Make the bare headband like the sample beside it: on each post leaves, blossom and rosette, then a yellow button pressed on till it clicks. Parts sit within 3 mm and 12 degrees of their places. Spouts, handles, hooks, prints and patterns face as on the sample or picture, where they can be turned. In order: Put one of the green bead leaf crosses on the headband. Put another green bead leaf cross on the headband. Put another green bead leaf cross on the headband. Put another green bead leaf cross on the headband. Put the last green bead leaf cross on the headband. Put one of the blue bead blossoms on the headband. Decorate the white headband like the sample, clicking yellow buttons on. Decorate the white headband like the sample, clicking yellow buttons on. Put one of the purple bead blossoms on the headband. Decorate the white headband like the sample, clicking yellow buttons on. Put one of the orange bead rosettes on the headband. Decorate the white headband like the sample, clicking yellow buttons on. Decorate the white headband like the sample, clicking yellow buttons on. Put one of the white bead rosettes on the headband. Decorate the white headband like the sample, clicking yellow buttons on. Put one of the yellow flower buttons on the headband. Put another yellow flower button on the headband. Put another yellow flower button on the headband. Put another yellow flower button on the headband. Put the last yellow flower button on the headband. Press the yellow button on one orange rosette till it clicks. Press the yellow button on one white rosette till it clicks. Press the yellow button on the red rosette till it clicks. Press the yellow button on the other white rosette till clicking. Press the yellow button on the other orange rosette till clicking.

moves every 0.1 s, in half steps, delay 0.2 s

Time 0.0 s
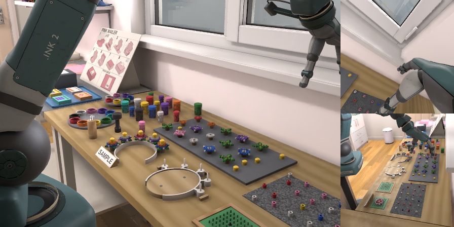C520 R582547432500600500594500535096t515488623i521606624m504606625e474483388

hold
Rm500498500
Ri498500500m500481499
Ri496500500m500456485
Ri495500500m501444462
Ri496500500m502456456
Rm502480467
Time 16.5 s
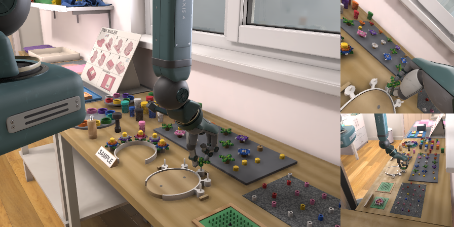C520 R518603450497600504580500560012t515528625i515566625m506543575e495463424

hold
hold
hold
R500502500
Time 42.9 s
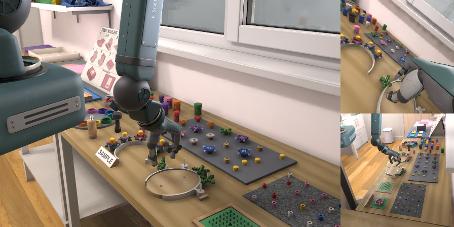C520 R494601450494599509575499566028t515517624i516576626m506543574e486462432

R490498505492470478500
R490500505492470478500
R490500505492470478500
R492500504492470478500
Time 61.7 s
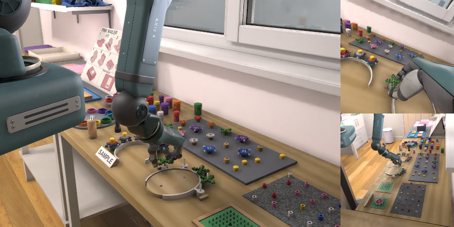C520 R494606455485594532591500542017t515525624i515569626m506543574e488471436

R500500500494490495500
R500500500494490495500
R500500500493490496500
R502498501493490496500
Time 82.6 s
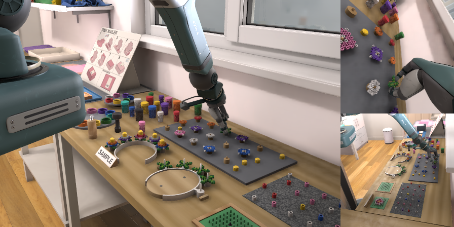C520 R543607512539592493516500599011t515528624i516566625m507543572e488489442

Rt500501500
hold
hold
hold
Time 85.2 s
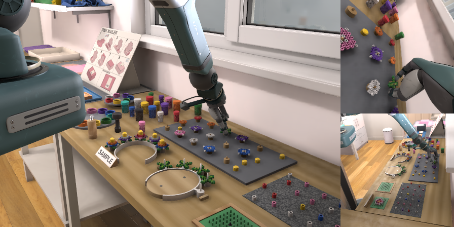C520 R543607512539592493516500599014t515526624i516567625m507543574e488489442

Rt500499500
Rm500500501
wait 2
Rt500501500i500498500
Rm500500499
hold
Rt500501500
Rm500500501
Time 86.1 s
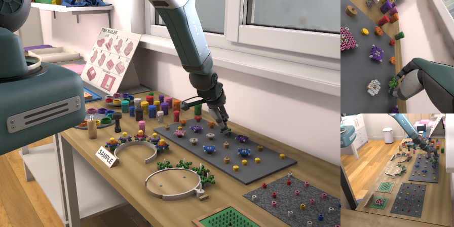C520 R543607512539592493516500599012t515528624i515566625m506543574e488489442

hold
hold
hold
hold
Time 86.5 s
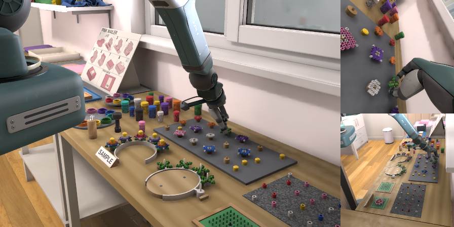C520 R543607512539592493516500599012t515528624i515565625m506543574e488489442

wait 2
R500492500
R500484500
R498474496
R496468489
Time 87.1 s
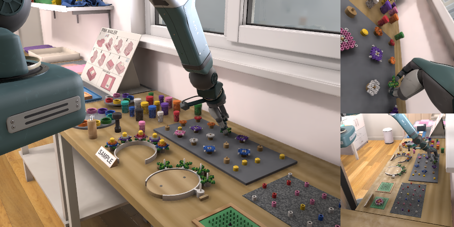C520 R543606512539592493516500599012t515528624i515565625m506543574e488488442

R487466463500502500500
R479468435500504500500
R473478411500506500500
R472490400500508500500
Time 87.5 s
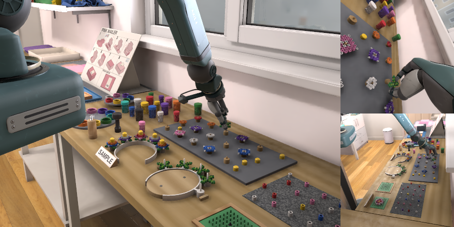C520 R540599505539592493517500598011t515528624i515565625m506543574e487477439

R469500395499508502500
R469500395499508502500
R469500395500508500500
R470502393500510500500
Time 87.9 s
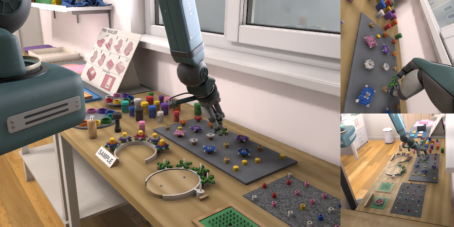C520 R534598487539592492522500598011t515528624i515565625m506543574e487469435

R470502393499510502500
R471500395499512502500
R470500393499512502500
R469500395500512500500
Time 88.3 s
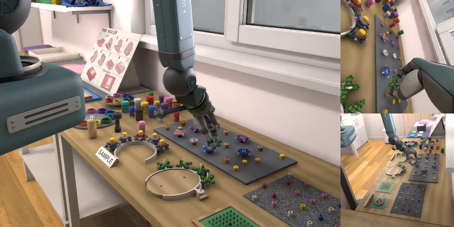C520 R527598466538592489529500596011t515528624i515565625m506543574e489463430

R470502393500514500500
R471502395500514500500
R472506400499516502500
R474512410499514502500
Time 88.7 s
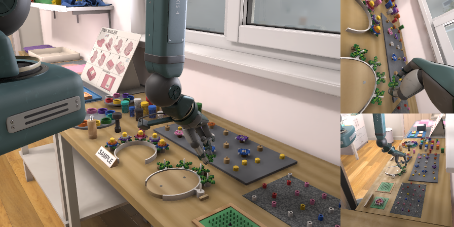C520 R521598444537592486538499593011t515528624i515565625m506543574e493460424

R482520435498512499500
R491524458
R498518480
R501506493499502502500
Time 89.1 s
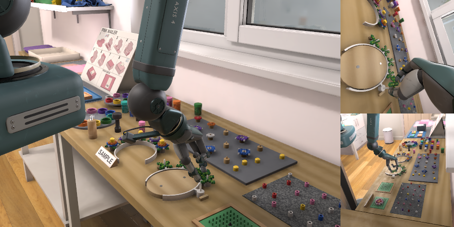C520 R515601428535592483546499589011t515528624i515565625m506543574e499463419

hold
R500500500500500500500
hold
hold
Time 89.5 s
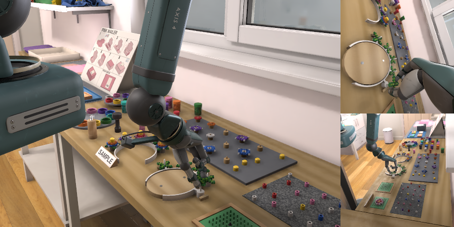C520 R515602427535592482547500588011t515528624i515565625m506543574e501466418

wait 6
R500502500
R500504500
R500506500
R502506501
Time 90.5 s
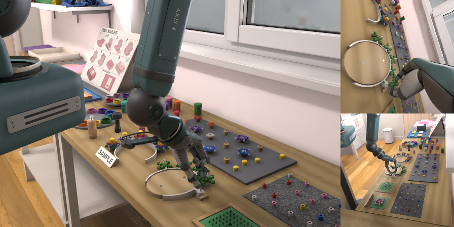C520 R515603427535592482547500588011t515528624i515565625m506543574e501466419

R500506500
R500506500
hold
hold
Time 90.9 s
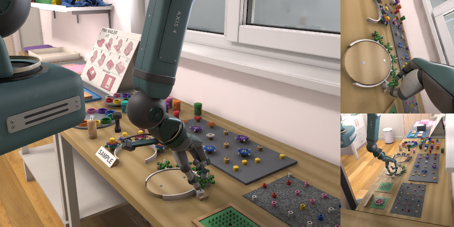C520 R515604427535592482547500588011t515528624i515565625m506543574e501467419

hold
hold
hold
hold
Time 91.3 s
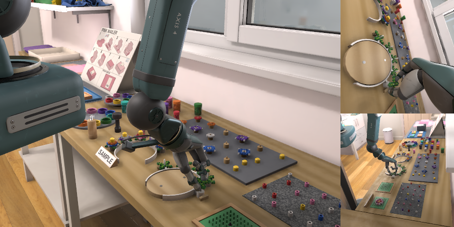C520 R515604427535592482547500588011t515528624i515565625m506543574e501468419

R500502500
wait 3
R500506500
R500510500
R500510500502504504500
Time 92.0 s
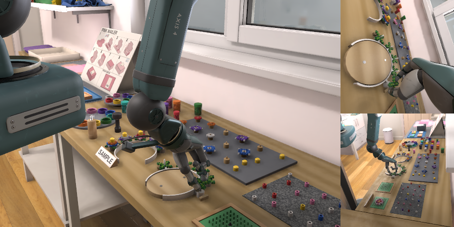C520 R515605427535592482547500588011t515528624i515565625m506543574e501468419

R502504501503508505500
R503500500507514511500
R504498498510520513500
R504498498508518512500
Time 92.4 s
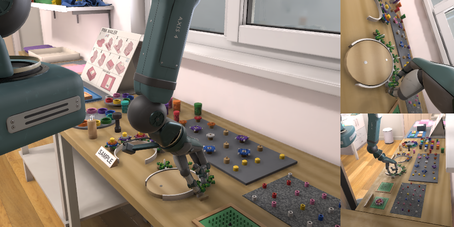C520 R515606427533593482549500587011t515528624i515565625m506543574e502470419

R501500498505514510500
R500500500503508505500
hold
hold
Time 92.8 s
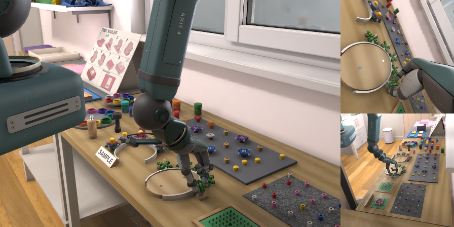C520 R516606427523596484559500581011t515528624i515565625m506543574e502468418

hold
Rt500488500i500512500
Rt500485500i500515500
hold
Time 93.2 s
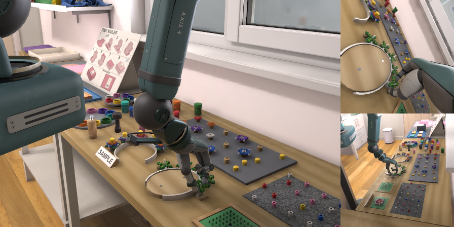C520 R516606427522596484560500580011t515528624i515565625m506543574e502468418

hold
hold
Ri500501500
hold
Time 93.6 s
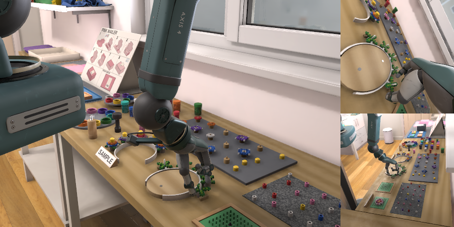C520 R516606427522596484560500580033t515514624i515580626m506543574e502468418

hold
R500492500
R500480500
R503470505502502501500
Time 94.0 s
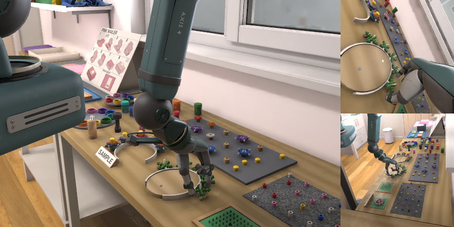C520 R516606427522596484560500580034t515513624i515581626m506543574e502468418

R511466515503502503500
R527470533506506505500
R544478556511512509500
R557488572514514512500
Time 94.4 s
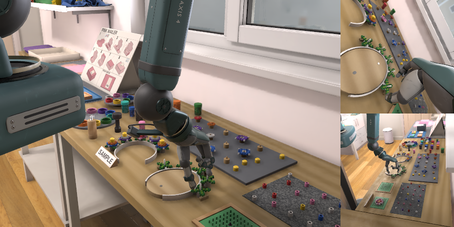C520 R516601428521597485561499579034t515513624i515581626m506543574e499462417

R563494580512516513500
R565498581512518513500
R564498583515518513500
R564500583515520513500
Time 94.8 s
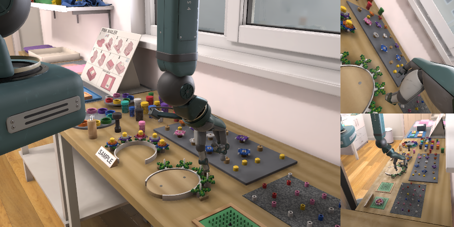C520 R527598441513599491568498573034t515513624i515581626m506543574e496458418

R564500583514520512500
R562504579514518512500
R560510577514518512500
R548522564511516509500
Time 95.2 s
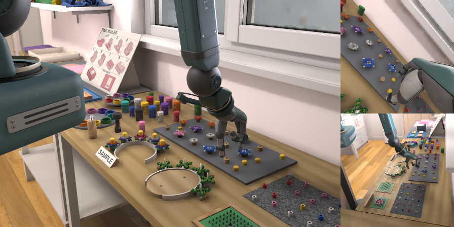C520 R541598461501600500579499562034t515513624i515581626m506543574e497464422

R532534543508510506500
R516536521504506501500
R506530508503502500500
R502520501
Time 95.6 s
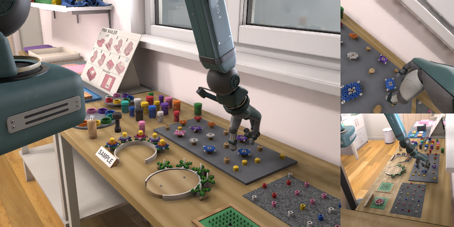C520 R550602472495600507584500554034t515513624i515581626m506543574e499471425

hold
hold
hold
hold
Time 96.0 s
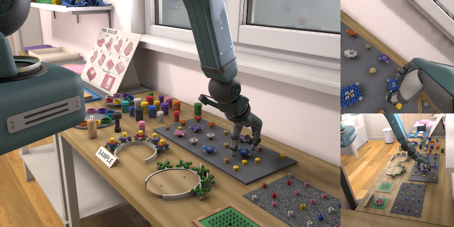C520 R550607473495600508585500553034t515513624i515581626m506543574e500476426

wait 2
Rt500503500i500498500m500500499
Ri500497500m500500498
Ri500498500m500501500
Rt500503500i500497500m500500499
Rt500502500m500500501
Ri500497500m500500499
Rt499500500i500500499m500500501
Ri500501500
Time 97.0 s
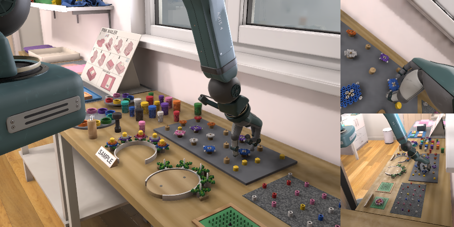C520 R550607473495600508585500553029t516517624i515577626m506543574e500476426

Ri500501500
hold
hold
Rt500501500i500499500
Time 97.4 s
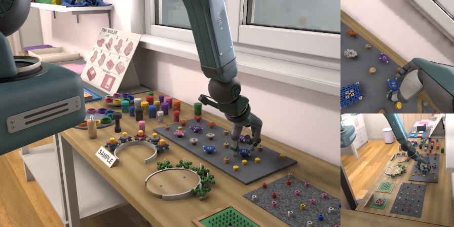C520 R550607473495600508585500553029t515517624i515577625m506543574e500476426

Rm500500499
Ri500499500m499500500
Rm500500501
Rm500500501
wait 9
Ri500499500
hold
hold
hold
hold
hold
hold
hold
hold
R500494500
R498484499
R496474499
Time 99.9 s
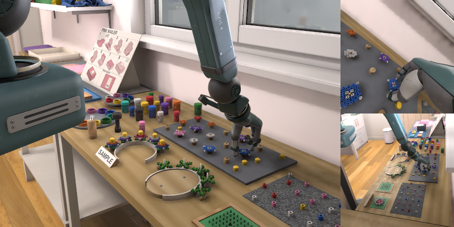C520 R550607473495600508585500553028t515517624i515576625m506543575e500476426

R487468497
R458466488500498500500
R430470480500494500500
R407480474499492502500
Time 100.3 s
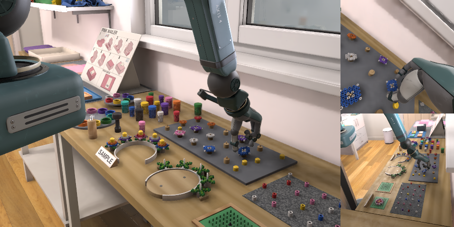C520 R548602472495600508584500553027t515517624i515576625m506543575e498469425

R395492472499490502500
R392498469499488502500
R391500471500488500500
R391502471500488500500
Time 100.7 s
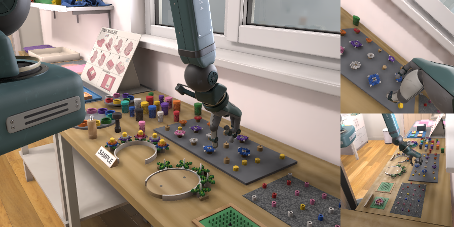C520 R532598467495600508582500558027t515517624i515576625m506543575e493462425

R390502472499486502500
R396506475499486502500
R404512477499486502500
R430520483500490500500
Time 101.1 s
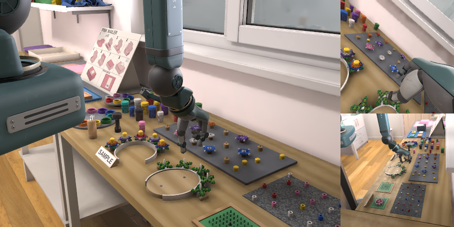C520 R510598461495600507576500565027t515517624i515576625m506543575e487458428

R457522489500494500500
R480516496
hold
R499500502500500500500
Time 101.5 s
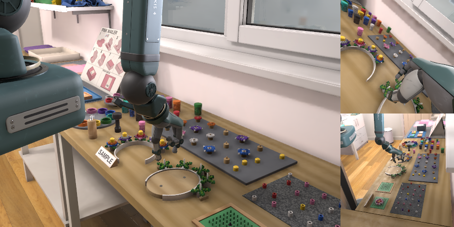C520 R496601457494600507571500571027t515517624i515576625m506543575e484461433

hold
hold
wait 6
R512492505500502500500t500495500i500505500
R529484509500504500500
